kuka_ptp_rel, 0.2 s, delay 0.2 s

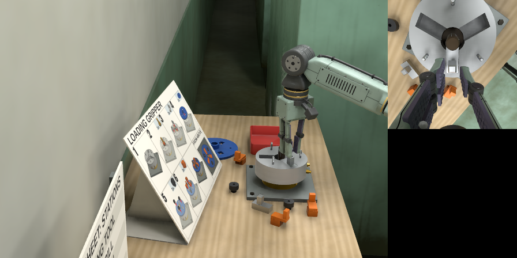R joints -97 109 70 101 -113 -105 32, 563 308 997, 0 0 -100, -67 -74 0, 23. Torso joints 586. Base. Camera 291 1678 1656, 34 -85 -40, -93 -38 0

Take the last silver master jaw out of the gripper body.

PTP_REL {A1 -0.21, A2 -1.18, A3 0.78, A4 1.43, A5 1.05, A6 0.88, A7 -0.58}
